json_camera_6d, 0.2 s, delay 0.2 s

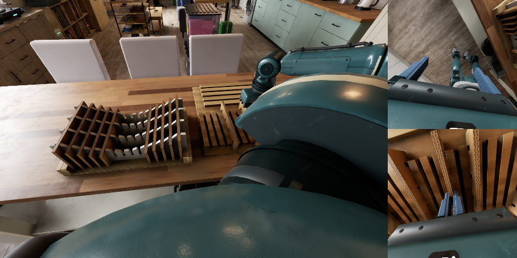R 218 -44 587, 0 66 75, 99 -9 7, 7. L -377 151 96, 0 66 75, 70 -54 47, 110. Base. Head -46 49. Camera 466, 0 -66 -75
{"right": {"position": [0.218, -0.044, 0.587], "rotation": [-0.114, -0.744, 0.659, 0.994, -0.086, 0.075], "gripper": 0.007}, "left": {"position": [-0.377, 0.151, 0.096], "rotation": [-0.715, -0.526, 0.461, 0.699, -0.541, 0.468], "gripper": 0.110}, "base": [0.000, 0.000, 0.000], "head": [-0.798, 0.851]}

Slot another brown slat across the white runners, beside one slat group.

{"right": {"position": [0.216, -0.064, 0.563], "rotation": [-0.113, -0.744, 0.658, 0.994, -0.086, 0.074], "gripper": 0.000}, "left": {"position": [-0.376, 0.151, 0.096], "rotation": [-0.715, -0.526, 0.461, 0.699, -0.541, 0.468], "gripper": 0.110}, "base": [0.000, 0.000, 0.000], "head": [-0.797, 0.851]}
